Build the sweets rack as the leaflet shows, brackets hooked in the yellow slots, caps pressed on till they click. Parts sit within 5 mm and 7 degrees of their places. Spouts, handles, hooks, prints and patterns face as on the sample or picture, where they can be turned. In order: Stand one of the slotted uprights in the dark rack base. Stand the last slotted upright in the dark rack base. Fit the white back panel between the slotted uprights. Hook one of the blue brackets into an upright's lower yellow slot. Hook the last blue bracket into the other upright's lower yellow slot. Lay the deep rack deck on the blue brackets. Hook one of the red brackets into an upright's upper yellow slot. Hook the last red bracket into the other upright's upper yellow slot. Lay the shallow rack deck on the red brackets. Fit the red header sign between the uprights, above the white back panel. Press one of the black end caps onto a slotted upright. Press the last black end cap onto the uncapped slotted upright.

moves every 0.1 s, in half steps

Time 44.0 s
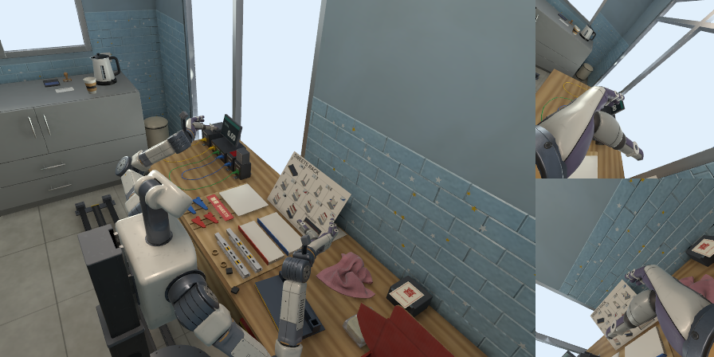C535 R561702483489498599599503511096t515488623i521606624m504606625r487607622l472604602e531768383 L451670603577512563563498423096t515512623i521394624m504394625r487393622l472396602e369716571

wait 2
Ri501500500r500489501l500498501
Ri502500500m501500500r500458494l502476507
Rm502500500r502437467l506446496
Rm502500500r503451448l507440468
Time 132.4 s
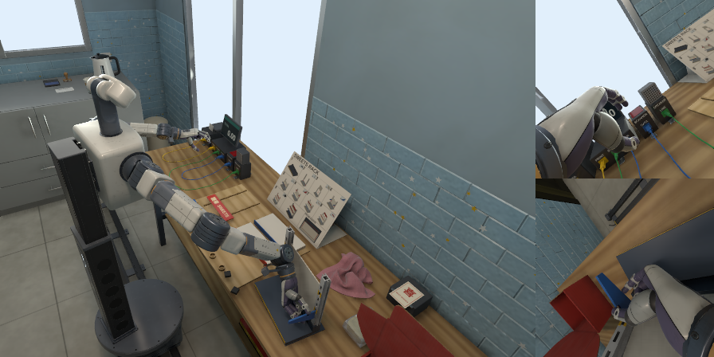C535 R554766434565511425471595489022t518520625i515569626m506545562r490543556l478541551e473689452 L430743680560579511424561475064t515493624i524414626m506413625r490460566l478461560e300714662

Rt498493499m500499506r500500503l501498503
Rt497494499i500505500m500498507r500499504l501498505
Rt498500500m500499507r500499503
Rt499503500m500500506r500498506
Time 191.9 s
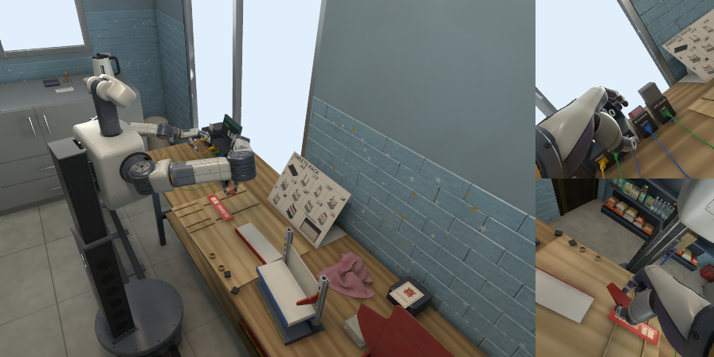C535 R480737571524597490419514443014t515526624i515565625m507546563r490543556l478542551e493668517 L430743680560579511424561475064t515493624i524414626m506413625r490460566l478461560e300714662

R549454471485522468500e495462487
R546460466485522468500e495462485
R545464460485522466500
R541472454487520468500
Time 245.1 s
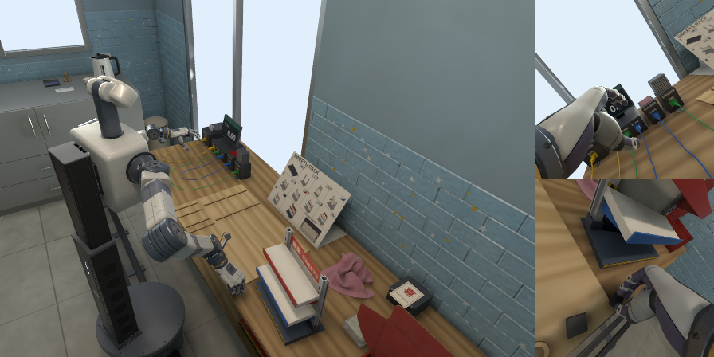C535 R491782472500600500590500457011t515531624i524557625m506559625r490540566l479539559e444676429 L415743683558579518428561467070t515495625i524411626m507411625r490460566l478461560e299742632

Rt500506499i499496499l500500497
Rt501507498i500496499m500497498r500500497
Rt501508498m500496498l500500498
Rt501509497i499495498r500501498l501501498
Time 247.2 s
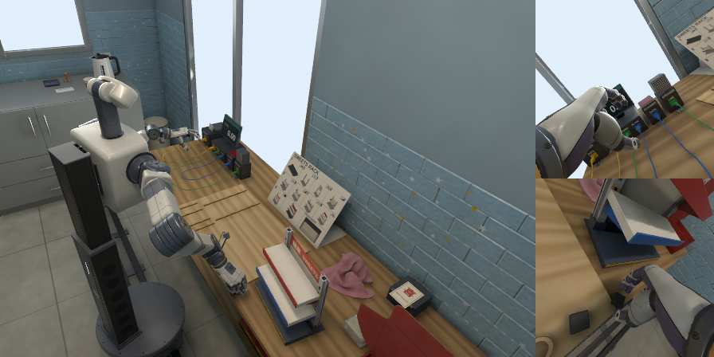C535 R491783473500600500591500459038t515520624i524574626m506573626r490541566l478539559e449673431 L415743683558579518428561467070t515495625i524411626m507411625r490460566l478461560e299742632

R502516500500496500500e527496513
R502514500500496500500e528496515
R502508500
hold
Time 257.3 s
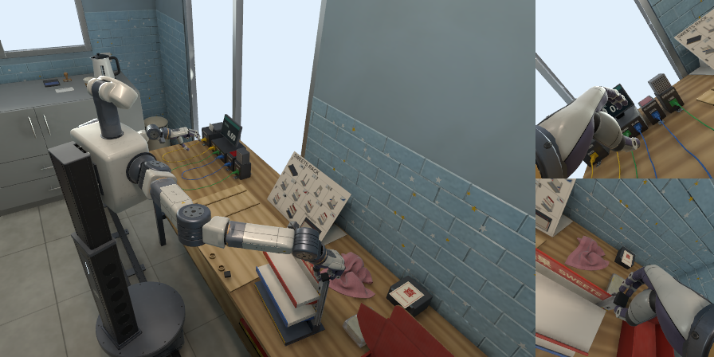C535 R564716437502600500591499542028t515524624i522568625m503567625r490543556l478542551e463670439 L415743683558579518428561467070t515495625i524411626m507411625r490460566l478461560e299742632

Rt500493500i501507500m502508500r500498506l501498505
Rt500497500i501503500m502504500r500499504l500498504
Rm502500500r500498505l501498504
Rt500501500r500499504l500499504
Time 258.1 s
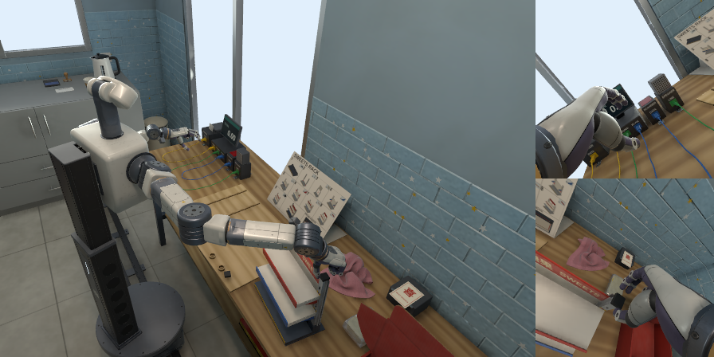C535 R564711437500600499590501543038t515520624i523573626m506573625r490540566l479539559e464669440 L415743683558579519428561467070t515495625i524411626m507411625r490460566l478461560e299742632

R452462526499480506500
R429486540498472511500
R416512546499466513500
R409530552499462513500
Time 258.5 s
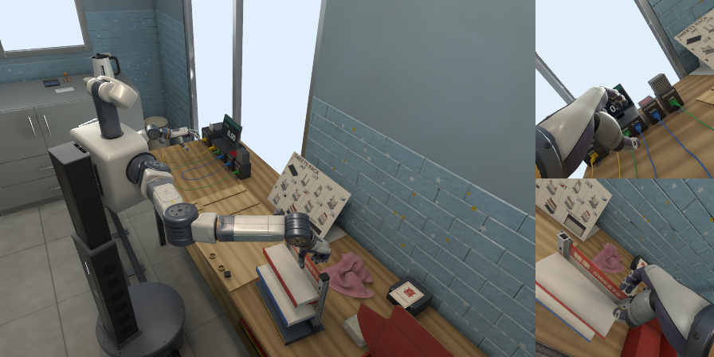C535 R549710445494600497579507561038t515520624i523573626m506573625r490540566l479539560e456667435 L415743683558579518428561467070t515495625i524411626m507411625r490460566l478461560e299742632

R409536554499462513500
R407540554501462514500
R409544554502462512500
R409546554502460512500
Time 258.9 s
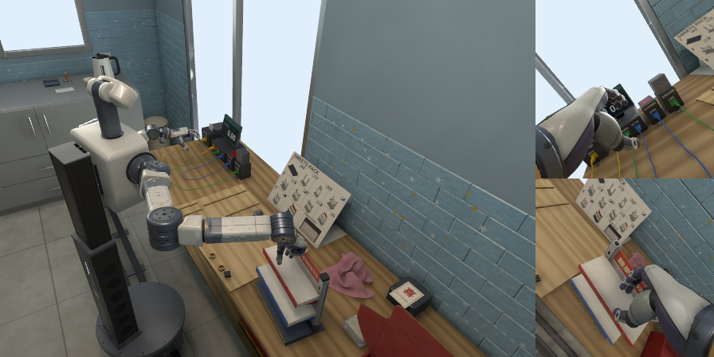C535 R531718456487599494560513579038t515520624i523573626m506573625r490540566l479539560e446667430 L415743683558579518428561467070t515495625i524411626m507411625r490460566l478461560e299742632

R409550554504460509500
R413554553504460509500
R415556555506462507500
R417560554507462505500
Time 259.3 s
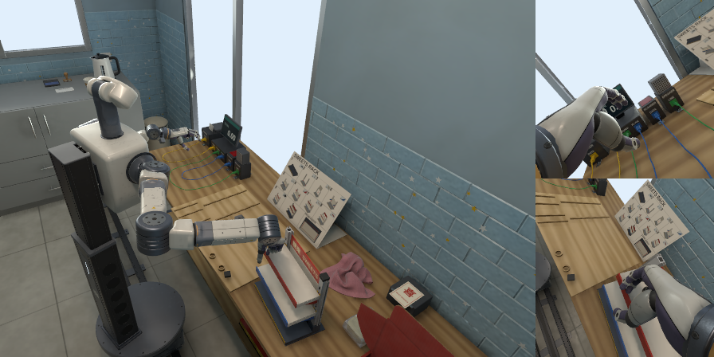C535 R513728467484598492535513593038t515520624i523573626m506573625r490540566l479539560e438669427 L415743683558579518428561467070t515495625i524411626m507411625r490460566l478461560e299742632

R419564552509462502500
R423568551508462500500
R427570550508462498500
R429574550509462496500
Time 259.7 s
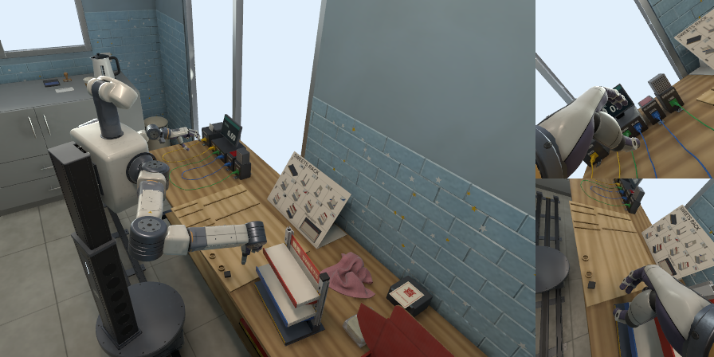C535 R498742477486599493509508599038t515520624i523573626m506573625r490540566l479539560e434673426 L415743683558579518428561467070t515495625i524411626m507411625r490460566l478461560e299742632

R432578547509462494500
R436582546510464490500
R438584546510464488500
R447582540510468488500
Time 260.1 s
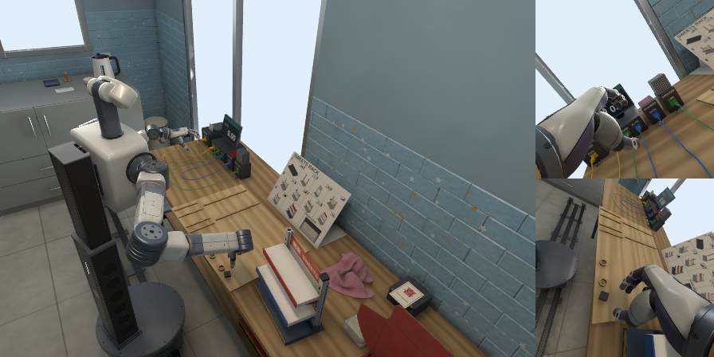C535 R485759487495600497484502599038t515520624i523573626m506573625r490540566l479539560e433677425 L415743683558579518428561467070t515495625i524411626m507411625r490460566l478461560e299742632

R456578534506474491500
R474566520505484495500
R488554509502492498500
R498532500
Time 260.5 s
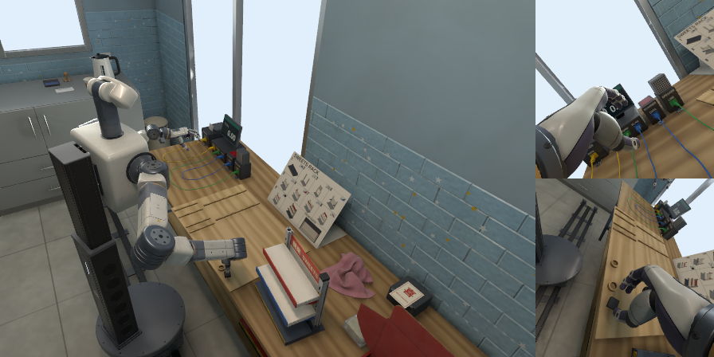C535 R480772491498600499474500596038t515520624i523573626m506573625r490540566l479539560e436681426 L415743683558579518428561467070t515495625i524411626m507411625r490460566l478461560e299742632

hold
hold
hold
R502516502502500498500
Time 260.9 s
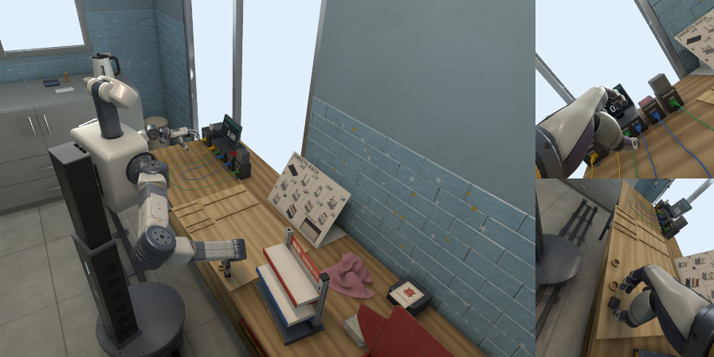C535 R480772491499600499474500597038t515520624i523573626m506573625r490540566l479539560e437682426 L415743683558579518428561467070t515495625i524411626m507411625r490460566l478461560e299742632

R505534505
R505546505502500498500
R505548505
R502544502
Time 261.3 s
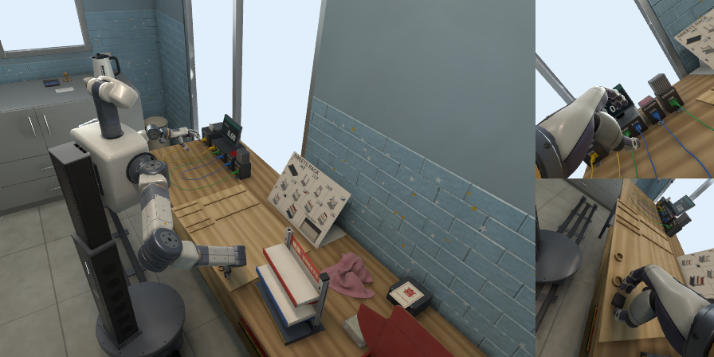C535 R481782492500600500474500596038t515520624i523573626m506573625r490540566l479539560e440685427 L415743683558579518428561467070t515495625i524411626m507411625r490460566l478461560e299742632

R500536500
R500520500
Ri501501500
R500502500i501502500
hold
Ri501503500
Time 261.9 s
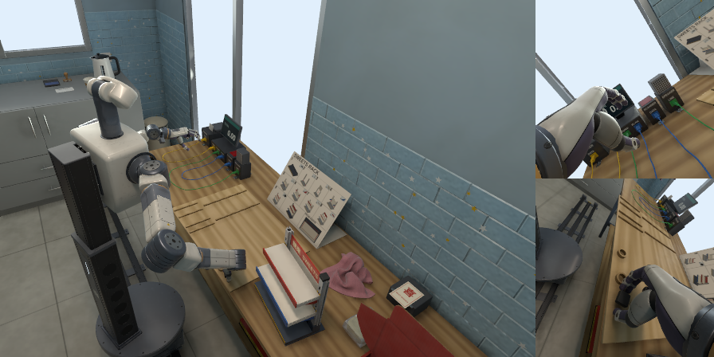C535 R482785492500600500474500597037t516520624i523572625m506573625r490540566l479539560e443687428 L415743683558579518428561467070t515495625i524411626m507411625r490460566l478461560e299742632

Rt499505500i500496500m500495500
hold
Rm500495500
Rt500505500i500496500m500495500
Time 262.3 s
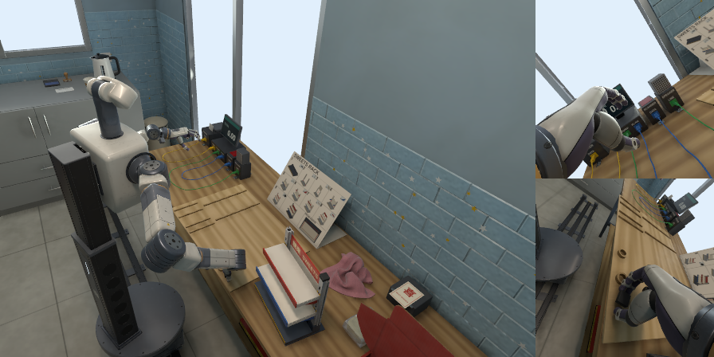C535 R481785491500600500474500597030t515522625i523568625m506568625r490540566l479539560e443687428 L415743683558579518428561467070t515495625i524411626m507411625r490460566l478461560e299742632

Rt500505500i500496500m500495500
Rt500506500i500496500m500495500
Rt500506500i500496500m500495500
Rt500507499i500496500m500495500
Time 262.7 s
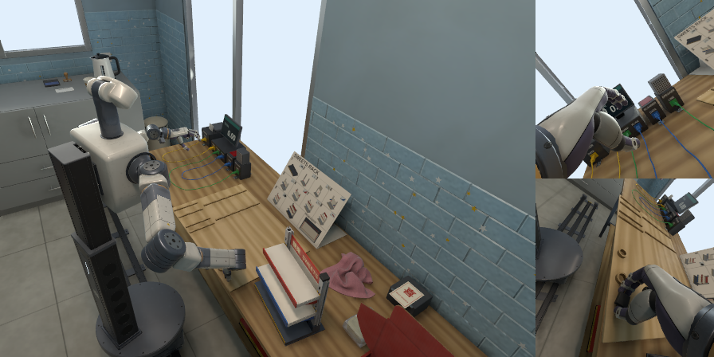C535 R481785491500600500474500597023t515524625i524563625m506562626r490540566l479539560e443687428 L415743683558579518428561467070t515495625i524411626m507411625r490460566l478461560e299742632

Rt500504499i501500500m500499499
Rt501511497i500498499m500497498r500500499l500501499
Rt501518496i499494498m500494497r500500497l500500497
R500502500502500500500t502521494i498491497m500491496l501500497
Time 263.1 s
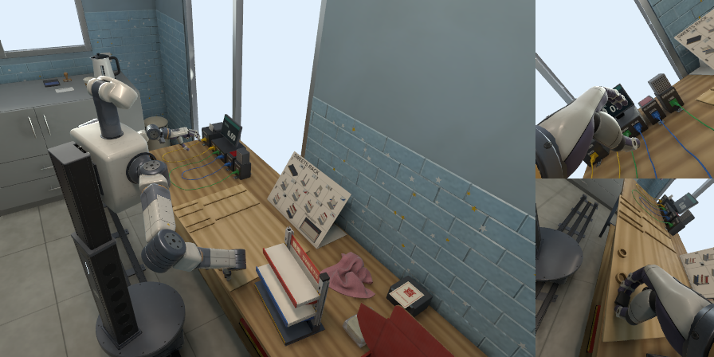C535 R481785491500600500474500596021t515526624i524563625m506562625r490540564l479539558e443687428 L415743683558579518428561467070t515495625i524411626m507411625r490460566l478461560e299742632

Rr500500497l501500497
Rm499490496r500500497l501501497
Ri499491497r500500497
Rr500500497l500500498
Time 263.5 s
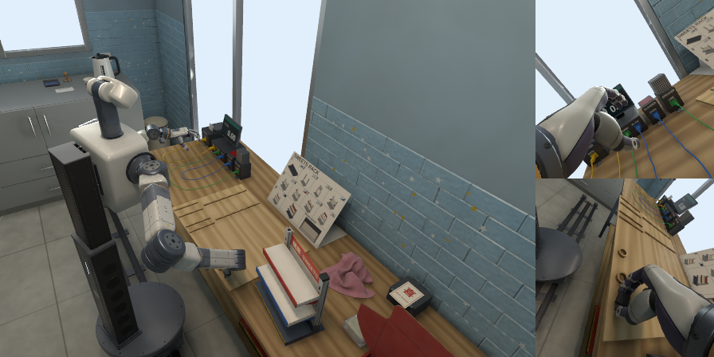C535 R481785492500600500474500596020t516527624i524563625m506562625r490540561l479540555e442687428 L415743683558579518428561467070t515495625i524411626m507411625r490460566l478461560e299742632

Rr500500497l500500498
R500498500
R500478500t501519494r500501498l500501498
R502452502
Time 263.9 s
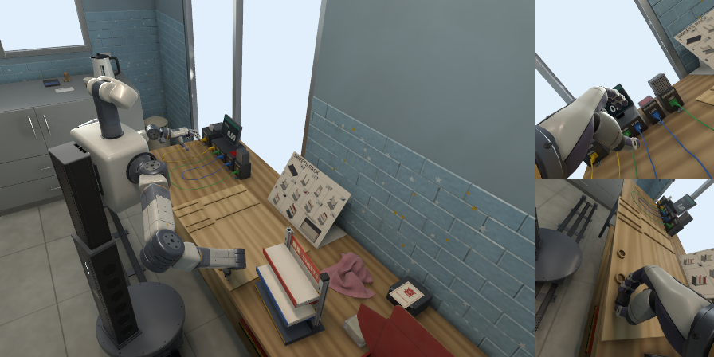C535 R482782492500600501474500597020t515527624i524563625m506562625r490541558l479540552e442686428 L415743683558579518428561467070t515495625i524411626m507411625r490460566l478461560e299742632

R510424510498508500500
R521410522496516499500t501519495r499501499l500501499
R534406536494526499500
R542410544492534500500
